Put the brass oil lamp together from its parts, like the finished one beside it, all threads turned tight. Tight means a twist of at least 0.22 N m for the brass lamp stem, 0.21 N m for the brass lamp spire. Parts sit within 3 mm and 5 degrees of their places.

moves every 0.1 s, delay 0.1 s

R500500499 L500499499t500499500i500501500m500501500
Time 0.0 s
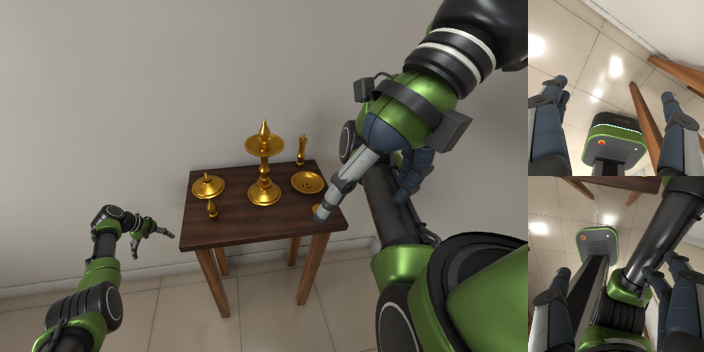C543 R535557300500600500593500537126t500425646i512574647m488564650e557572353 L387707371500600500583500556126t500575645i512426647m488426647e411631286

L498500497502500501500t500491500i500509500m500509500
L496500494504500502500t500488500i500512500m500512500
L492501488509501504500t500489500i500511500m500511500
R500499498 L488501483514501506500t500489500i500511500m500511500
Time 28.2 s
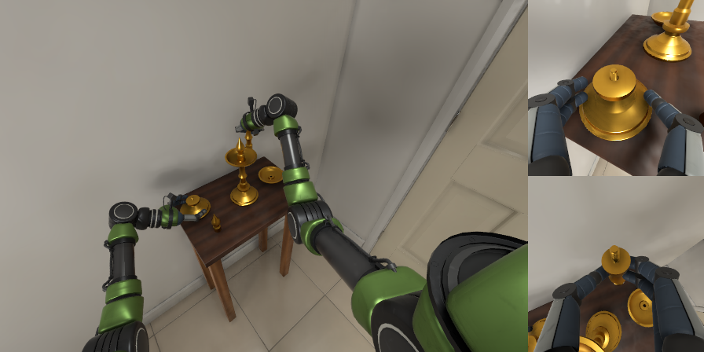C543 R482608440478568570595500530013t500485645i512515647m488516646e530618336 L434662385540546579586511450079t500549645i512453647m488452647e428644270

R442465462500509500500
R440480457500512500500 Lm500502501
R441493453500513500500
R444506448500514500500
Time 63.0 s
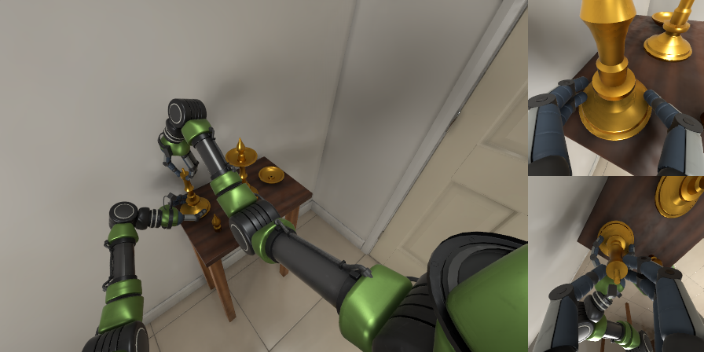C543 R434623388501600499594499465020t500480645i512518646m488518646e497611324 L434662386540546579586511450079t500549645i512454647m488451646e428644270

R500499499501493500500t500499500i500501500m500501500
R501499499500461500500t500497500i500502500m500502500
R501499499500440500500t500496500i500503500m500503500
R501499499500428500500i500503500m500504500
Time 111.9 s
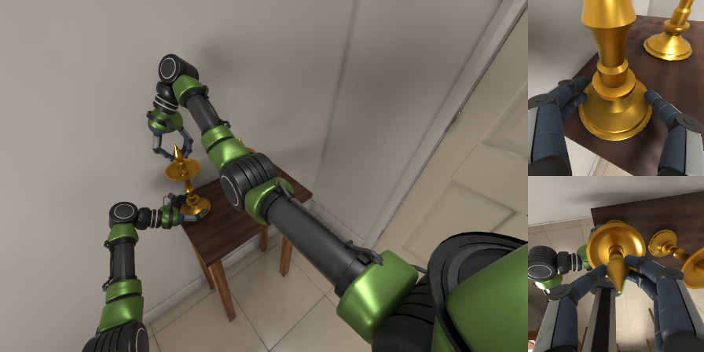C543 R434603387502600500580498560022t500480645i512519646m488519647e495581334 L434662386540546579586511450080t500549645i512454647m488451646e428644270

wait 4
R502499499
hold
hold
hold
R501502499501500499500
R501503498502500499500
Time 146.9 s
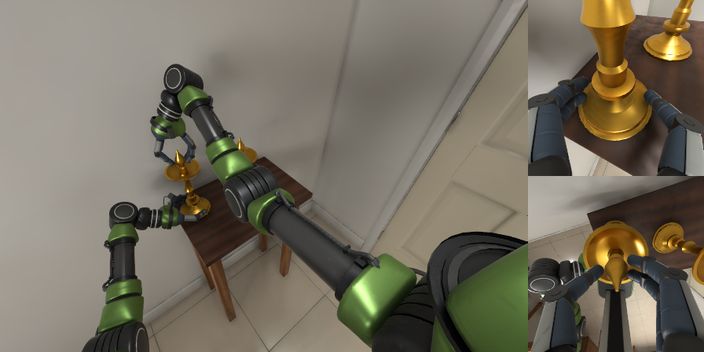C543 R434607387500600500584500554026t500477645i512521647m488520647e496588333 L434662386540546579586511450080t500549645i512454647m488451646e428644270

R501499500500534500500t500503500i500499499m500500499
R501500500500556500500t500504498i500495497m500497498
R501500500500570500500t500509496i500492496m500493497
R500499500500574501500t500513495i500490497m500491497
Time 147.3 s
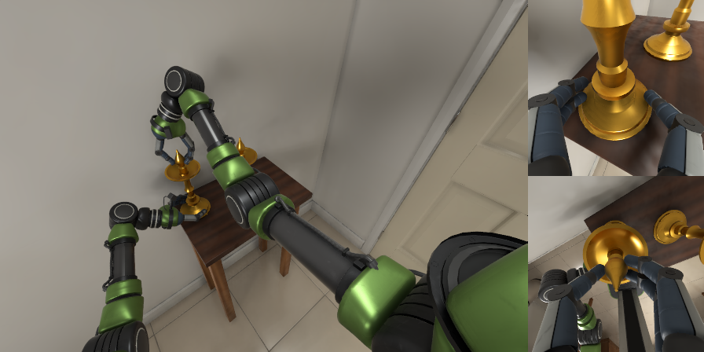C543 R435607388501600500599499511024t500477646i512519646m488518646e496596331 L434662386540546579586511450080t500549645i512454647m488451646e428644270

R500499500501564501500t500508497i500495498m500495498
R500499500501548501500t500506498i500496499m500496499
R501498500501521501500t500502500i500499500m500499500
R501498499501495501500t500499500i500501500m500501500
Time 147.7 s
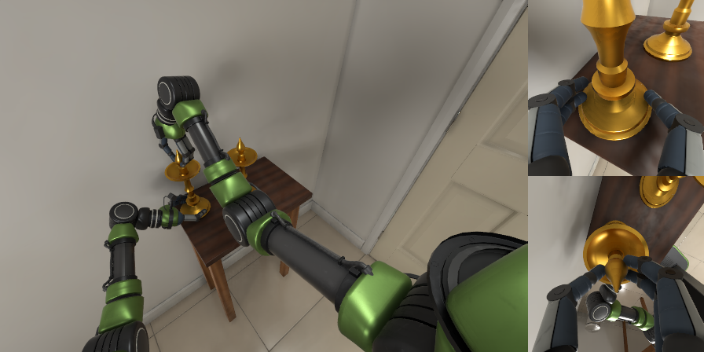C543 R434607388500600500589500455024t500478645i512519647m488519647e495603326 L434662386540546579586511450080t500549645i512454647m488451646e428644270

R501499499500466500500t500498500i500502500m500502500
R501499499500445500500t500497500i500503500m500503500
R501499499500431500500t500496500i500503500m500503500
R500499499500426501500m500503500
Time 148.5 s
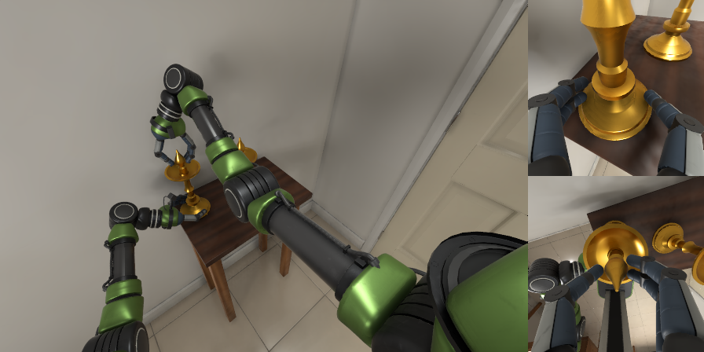C543 R434607387501600500584499554025t500477646i512520647m488519647e496587333 L434662386540546579586511450080t500549645i512454647m488451646e428644270

R501500500500534501500t500504499i500498499m500499499
R501500500500556500500t500505497i500495497m500496497
R500501500500570500500t500511495i500492496m500492496
R500499500500574501500t500514494i500490496m500490496
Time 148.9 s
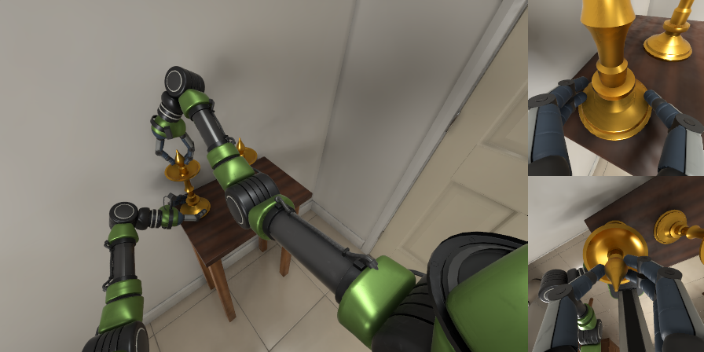C543 R434607388501600500599499511023t500478646i512518647m488518646e496596331 L434662386540546579586511450080t500549645i512454647m488451646e428644270

R500499500501564501500
R501498500501548501500t500510497i500493498m500493498
R501498500501521501500t500503499i500497499m500498499
R501498499501495501500t500499500i500501500m500501500
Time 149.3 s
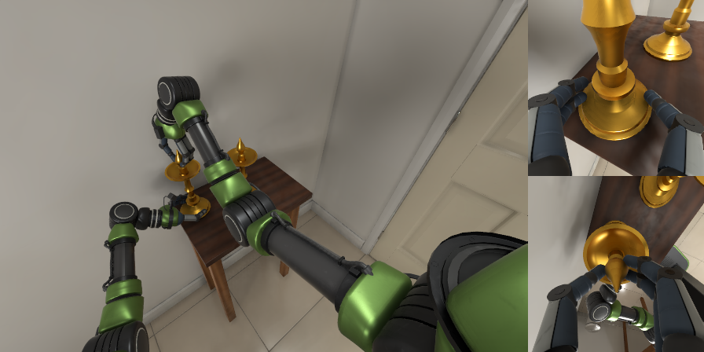C543 R434608388500600500589500455023t500478645i512519647m488518646e495603326 L434662386540546579586511450080t500549645i512454647m488451646e428644270

R501499499500466500500t500498500i500502500m500502500
R501499499500444500500t500497500i500503500m500503500
R501499499500430500500t500496500i500504500m500504500
R501499499500426501500
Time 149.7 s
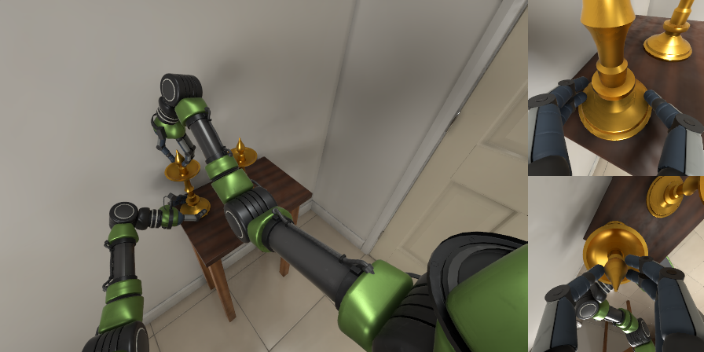C543 R435608388501600500600499499030t500474645i512522647m488521647e496598330 L434662386540546579586511450080t500549645i512454647m488451646e428644270

R500499499499436501500t500499500i500504500m500504500
R500499498499452501500t500504500i500495500m500496500
R500499499499479501500t500512500i500487500m500488500
R501499499500505501500t500512500
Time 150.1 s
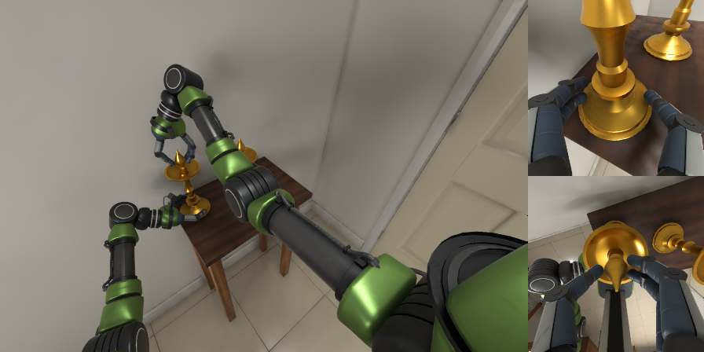C543 R434607387501600500584499554026t500477646i512520647m488520647e496588333 L434662386540546579586511450080t500549645i512454647m488451646e428644270

R501499500500534500500t500506500i500498499m500499500
R501500500500556500500t500505497i500495497m500497497
R500501500500570500500t500510495i500492496m500493496
R501500500500574501500t500513494i500489496m500489496
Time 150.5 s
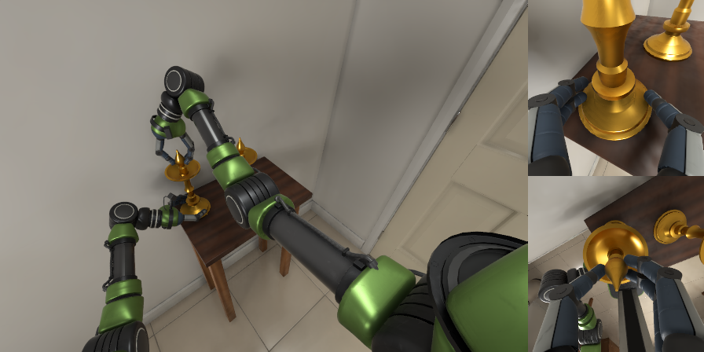C543 R434608388501600500599499511023t500478646i512519647m488518646e496596331 L434662386540546579586511450080t500549645i512454647m488451646e428644270

R501499500501564501500m500491497
R501498500501550501500
R501498500501531501500
hold
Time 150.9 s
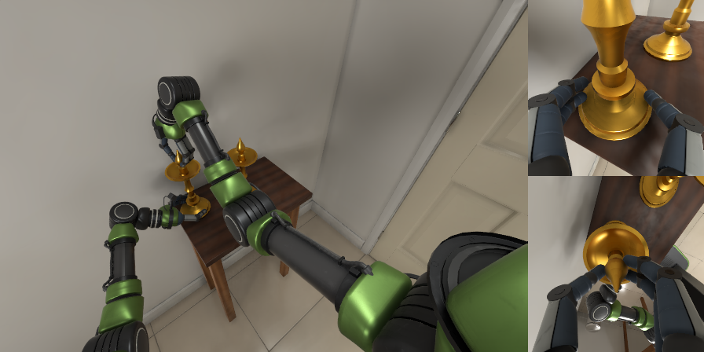C543 R435608388500600500588500453022t500478645i512518647m488518646e495603326 L434662386540546579586511450080t500549645i512454647m488451646e428644270

hold
hold
hold
hold
R501498500500491500500t500506498i500495498m500496499
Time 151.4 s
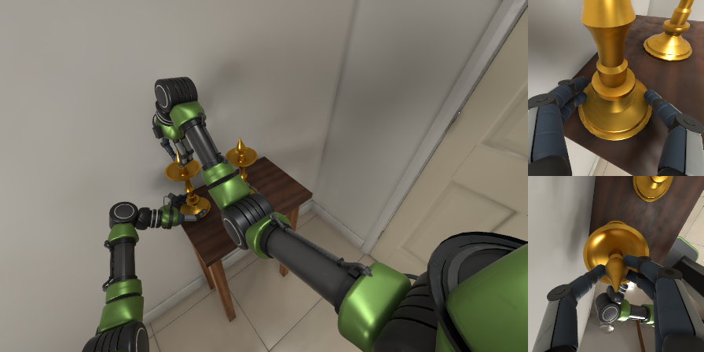C543 R434608388500600500586500448022t500478645i512518647m488518646e494604326 L434662386540546579586511450080t500549645i512454647m488451646e428644270

R501498500500479500500t500501500i500499500m500499500
R501498499500459500500t500499500i500501500m500501500
R501499499500442500500t500497500i500503500m500503500
R501499499500429500500t500497500i500504500m500504500
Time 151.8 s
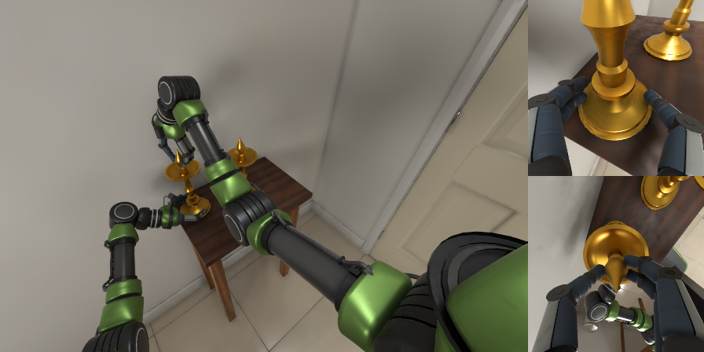C543 R435607388501600500598499479027t500476646i512520647m488520647e496601328 L434662386540546579586511450080t500549645i512454647m488451646e428644270

R501500499500426501500t500497500m500504500
R500499499499435502500
R500499498499451502500t500504500i500494500m500495500
R500499498499479501500t500512500i500488500m500488500
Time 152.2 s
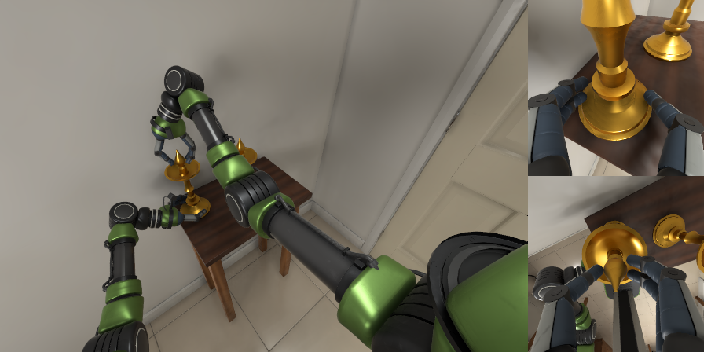C543 R434607388500600500588499548031t500474646i512522647m488522647e496589333 L434662386540546579586511450080t500549645i512454647m488451646e428644270

R501499499500506501500t500512500i500492500
R501500499500534500500t500501499i500497498m500499499
R501500500500556500500t500505497i500493497m500496497
R501501500500570500500t500511495i500490496m500492496
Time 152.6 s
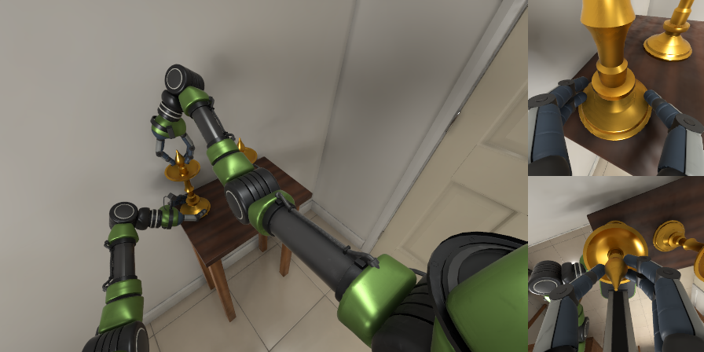C543 R435607388501600500595499530024t500477646i512518647m488518647e496593332 L434662386540546579586511450080t500549645i512454647m488451646e428644270

R500499500500574501500t500514495i500489496m500490497
R500499500501564501500m500491497
R500499500501548501500t500510497i500492498m500493498
R500499500501521501500t500503499i500497499m500498499
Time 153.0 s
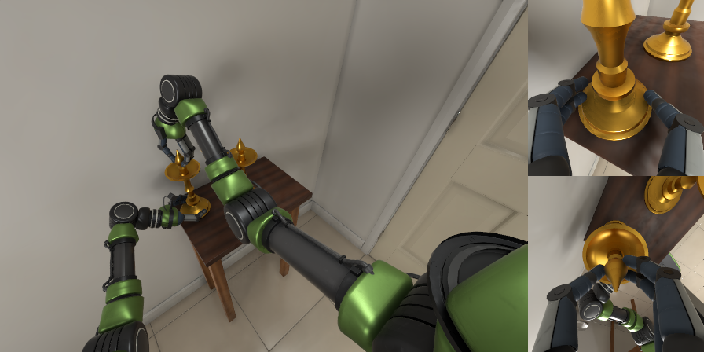C543 R435608388500600500592500461023t500478645i512518647m488518646e495603327 L434662386540546579586511450080t500549645i512454647m488451646e428644270

R500498500501495500500t500499500i500501500m500501500
R501499499500466500500t500497500i500502500m500502500
R501499499500444500500t500496500i500503500m500503500
R501499499500430500500t500496500i500504500m500504500
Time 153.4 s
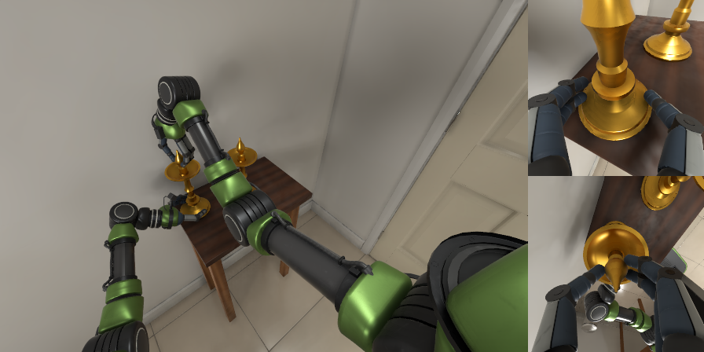C543 R435608388501600500598499479028t500475645i512520647m488520647e496601328 L434662386540546579586511450080t500549645i512454647m488451646e428644270

R501499499500426501500t500497500i500506500m500505500
R500499499499436501500t500499500i500504499
R500499498499452502500t500504500i500493499m500495500
R500499498499479501500t500512500i500487500m500488500
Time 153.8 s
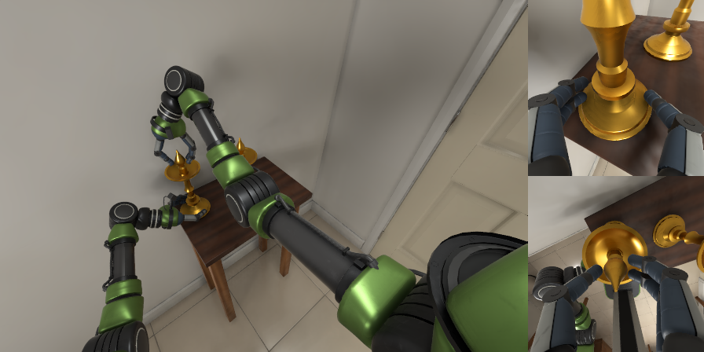C543 R434608388501600501588499548033t500473645i512524647m488524647e496589333 L434662386540546579586511450080t500549645i512454647m488451646e428644270

R501499499500505501500t500512500i500488500m500488500
R501499500500534500500t500506500i500498499m500499499
R501500500500556500500t500504497i500495497m500496497
R501500500500570500500t500510495i500491496m500492496
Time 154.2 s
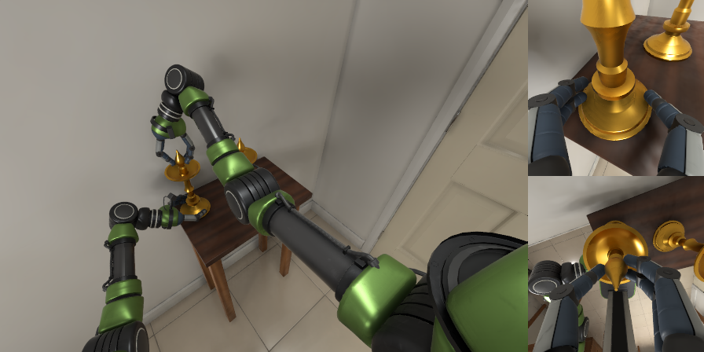C543 R434607388501600500595499530024t500478646i512519647m488519647e496593332 L434662386540546579586511450080t500549645i512454647m488451646e428644270

R501500500500574501500t500513494i500488495m500489496
R500499500501564501500i500490496m500491497
R500498500501548501500t500510497i500493498m500493498
R500498500501521501500t500503499i500498499m500498499
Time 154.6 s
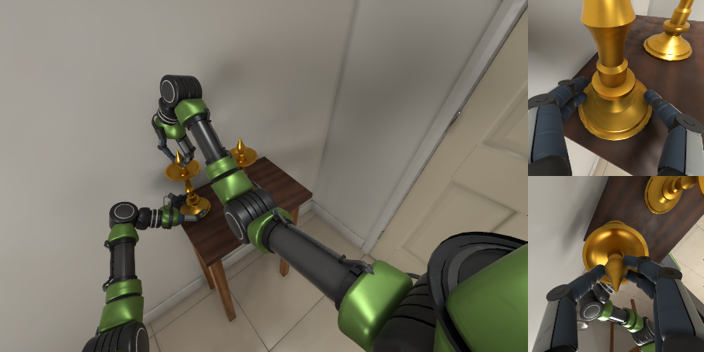C543 R435608388501600500592499461023t500478645i512518646m488518646e495603327 L434662386540546579586511450080t500549645i512454647m488451646e428644270

R501498500501495501500t500499500i500501500m500501500
R501498499500466500500t500497500i500502500m500502500
R501499499500445500500t500496500i500503500m500503500
R501499499500430500500t500496500i500504500m500504500
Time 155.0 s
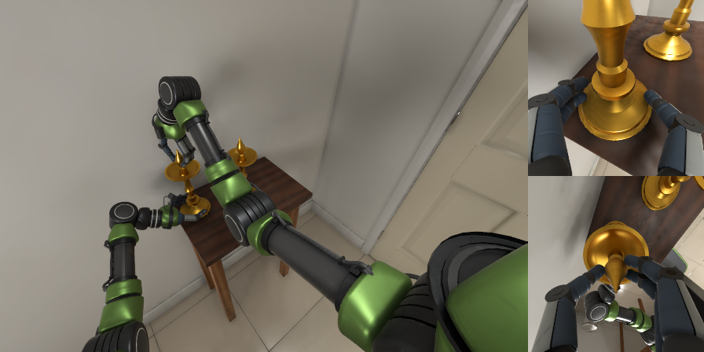C543 R435607388501600500598499479029t500475645i512521647m488520647e496601328 L434662386540546579586511450080t500549645i512454647m488451646e428644270

R501500499500426501500i500503500m500503500
R500499499499436501500t500501500i500504500m500504500
R500499498499452501500t500504500i500495500m500496500
R500499498499479501500t500511500i500487500m500488500
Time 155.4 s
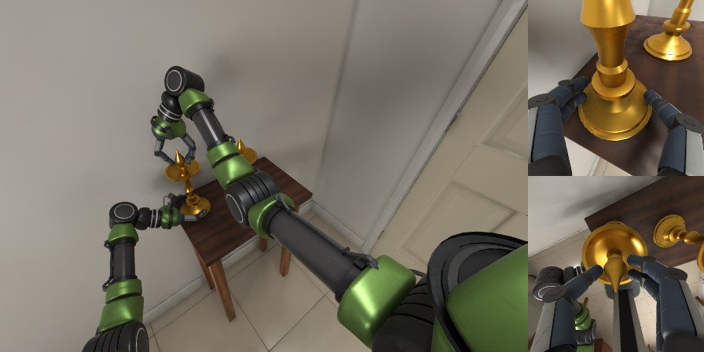C543 R434608388501600500588499548032t500474645i512524647m488523647e496589333 L434662386540546579586511450080t500549645i512454647m488451646e428644270

R501499499500505501500t500511500
R501499500500534500500t500503500i500498499m500499500
R501500500500556500500t500504498i500495497m500497498
R500500500500570500500t500510495i500492495m500493496
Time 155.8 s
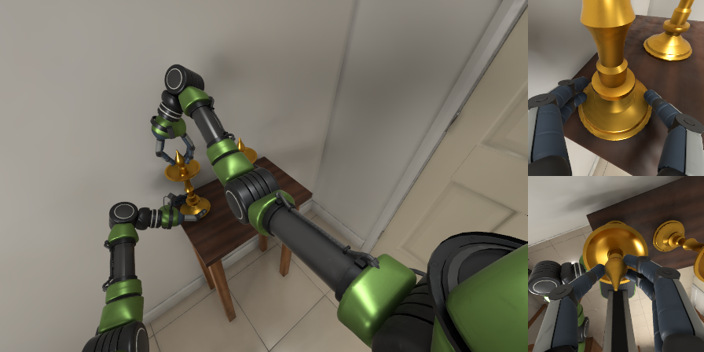C543 R435607388501600500595499530025t500477646i512519647m488519647e496593332 L434662386540546579586511450080t500549645i512454647m488451646e428644270

R500500500500574501500t500514495i500489496m500490496
R500499500501564501500
R500498500501550501500
R501498500501531501500
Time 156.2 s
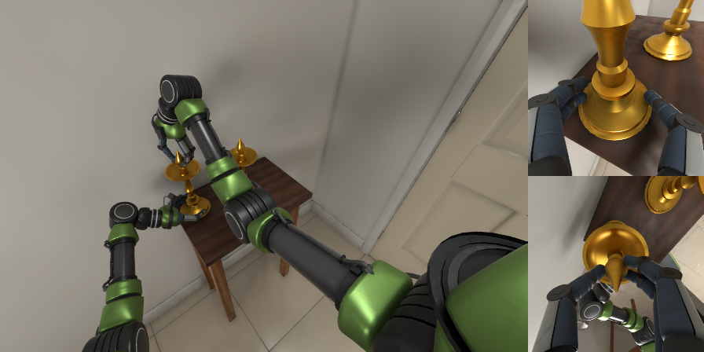C543 R435608388501600499592499461023t500478645i512518647m488518646e495602327 L434662386540546579586511450080t500549645i512454647m488451646e428644270

Rt500512496
hold
hold
hold
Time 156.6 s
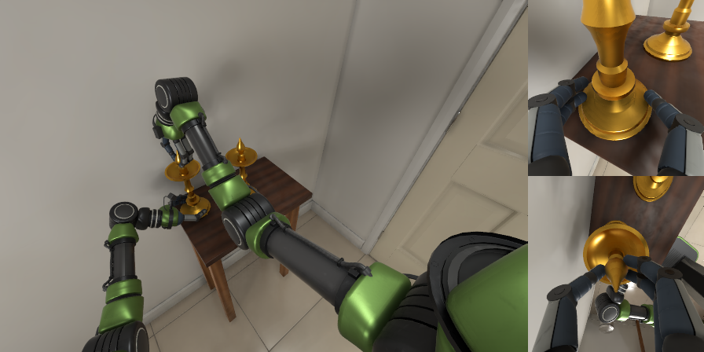C543 R434608388500600500586500448023t500478645i512518647m488518646e494604326 L434662386540546579586511450080t500549645i512454647m488451646e428644270

hold
R501498500500490500500t500506498i500495498m500495498
R501499499500479500500t500501500i500499500m500499500
R501499499500459500500t500499500i500501500m500501500
R501499499500442500500t500497500i500503500m500503500
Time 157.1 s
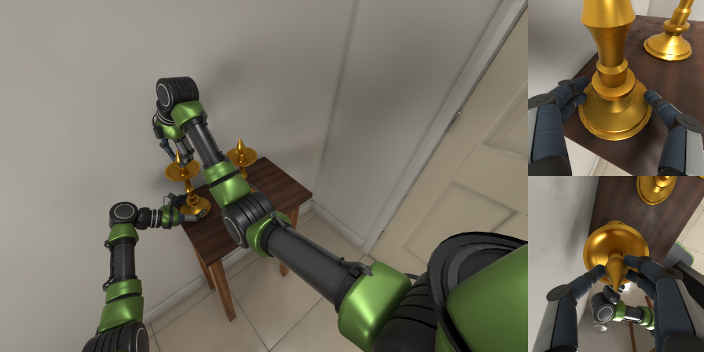C543 R435608388500600500593500464025t500477646i512519647m488519647e495602327 L434662386540546579586511450080t500549645i512454647m488451646e428644270

R501499499500430500500t500496500i500504500m500504500
R500499499500426501500i500504500m500504500
R500499499499436501500
R500499498499451502500t500504500i500494500m500495500
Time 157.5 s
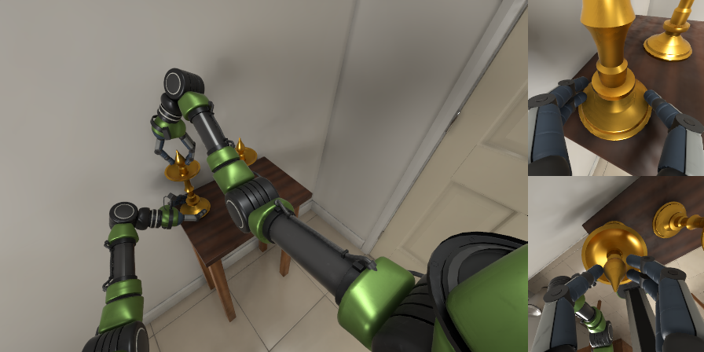C543 R435608388501600501593499536033t500473646i512523647m488523647e496592332 L434662386540546579586511450080t500549645i512454647m488451646e428644270

R500499499499479501500t500512500i500488500m500488500
R501499499500505501500t500512500
R501499500500534500500t500501500i500498499m500499500
R501500500500556500500t500505497i500494497m500496497
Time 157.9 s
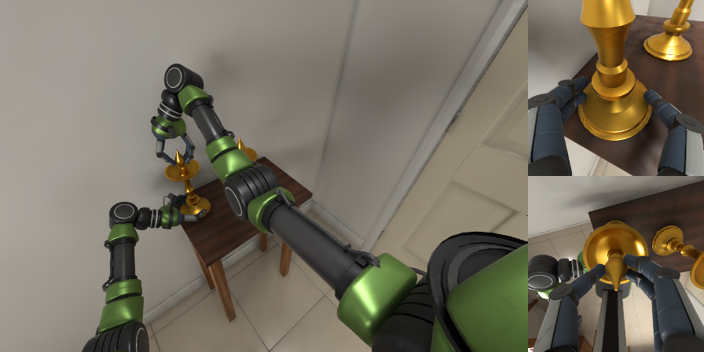C543 R435607388500600500590500545024t500477647i512519648m488518648e496590333 L434662386540546579586511450080t500549645i512454647m488451646e428644270

R500501500500570500500t500511495i500491496m500492496
R500500500501574501500t500514495i500489496m500490496
R500499500501564501500i500490496
R500499500501548501500t500510496i500493497m500493497
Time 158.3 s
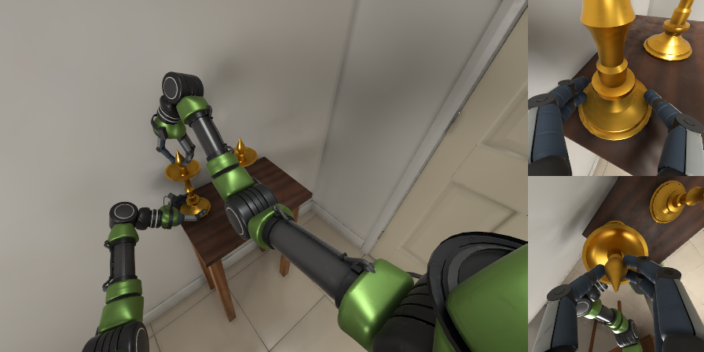C543 R435608388501600500596499473023t500478645i512518647m488518647e495601328 L434662386540546579586511450080t500549645i512454647m488451646e428644270

R500499500501521501500t500503499i500497499m500498499
R501498500501495501500t500499500i500501500m500501500
R501498499500466500500t500497500i500502500m500502500
R501499499500445500500t500496500i500503500m500503500
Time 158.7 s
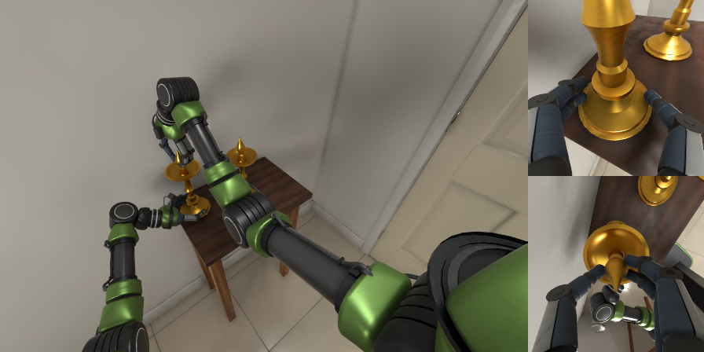C543 R435608388500600500593500465027t500476645i512520647m488520647e495603327 L434662386540546579586511450080t500549645i512454647m488451646e428644270

R501499499500430500500t500496500i500504500m500504500
R501500499500426501500t500497500i500506500m500505500
R501499499499436501500t500500501i500504500
R500499498499452501500t500504500i500494499m500495500
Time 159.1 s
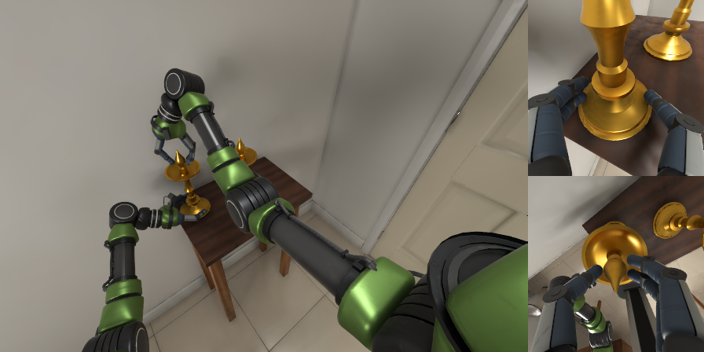C543 R435608388501600501593499536035t500472646i512525647m488524647e496592332 L434662386540546579586511450080t500549645i512454647m488451646e428644270

R500499498499479501500t500512500i500487500m500488500
R500499499500505501500t500513500i500487500m500488500
R501499500500534500500t500504500i500498500m500499500
R501500500500556500500t500505497i500495497m500496497
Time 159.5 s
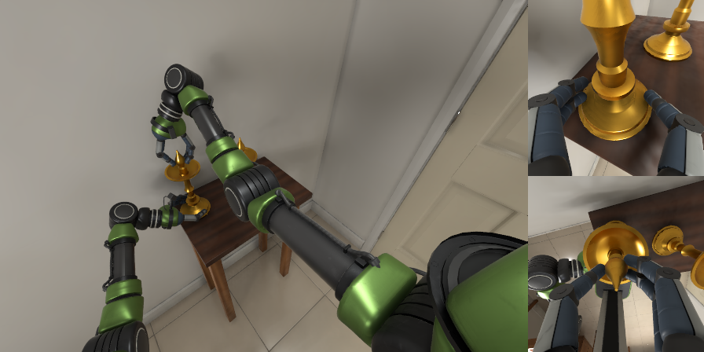C543 R435607387500600500590500544024t500478647i512519649m488519648e496590333 L434662386540546579586511450080t500549645i512454647m488451646e428644270

R501501500500570500500t500510495i500491495m500492496
R500500500500574501500t500514494i500489495m500490496
R500499500501564501500
R500498499501550501500i500492497
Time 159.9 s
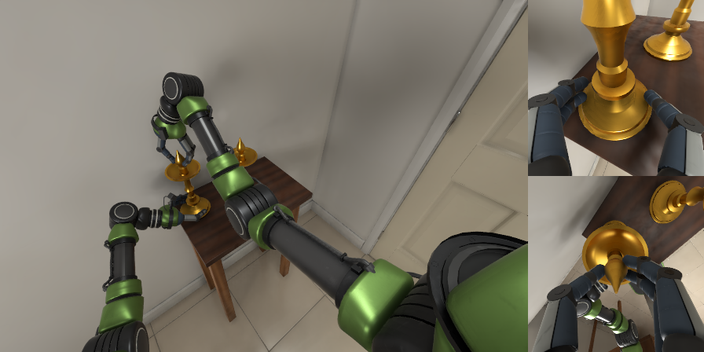C543 R435608388501600499596499473022t500478645i512517646m488518646e496601328 L434662386540546579586511450080t500549645i512454647m488451646e428644270

R500497499501531501500
hold
hold
hold
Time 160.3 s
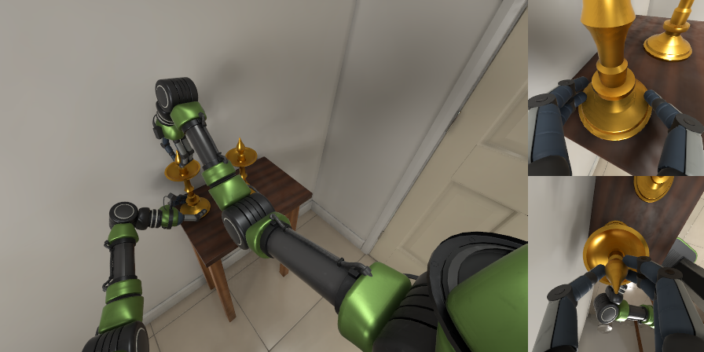C543 R435608388500600500586500449022t500478645i512518646m488518646e494604326 L434662386540546579586511450080t500549645i512454647m488451646e428644270

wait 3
Rt500510497i500494498m500493498
Rt500503499i500498499m500498499
Rt500499500i500501500m500501500
R501498499t500498500i500502500m500502500
Rt500497500i500503500m500503500
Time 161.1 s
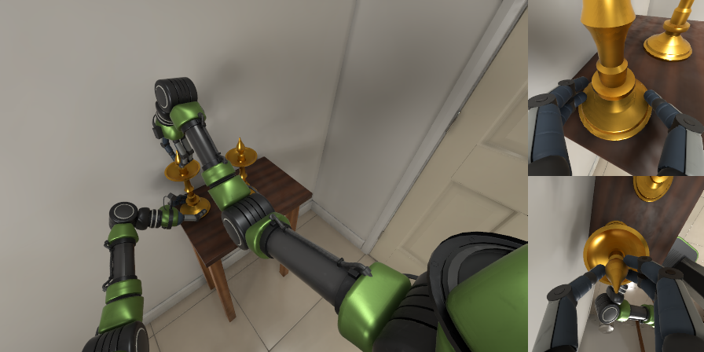C543 R434608388500600500586500449025t500477645i512520646m488520647e494603326 L434662385540546579586511450080t500549645i512454647m488451646e428644270

Rt500496500i500503500m500503500
hold
Rt500499500i500503500m500503500
R501500500500498500500m500503500
